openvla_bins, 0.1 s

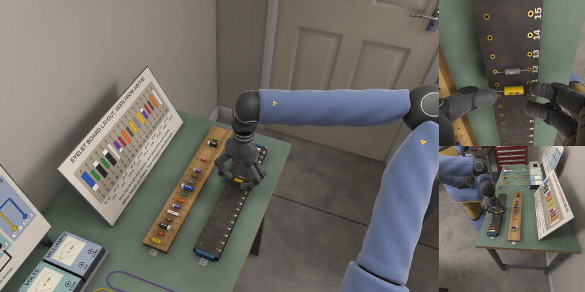R 59 119 1305, -6 80 60, 87 34 -36, 42, tips 0 -32 159, 15 34 161, -15 30 160. Base. Camera 1945, 0 -67 -75

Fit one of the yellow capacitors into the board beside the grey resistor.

128 129 129 128 128 128 45 128 128 128 128 128 128 128 128 128 128 128 128
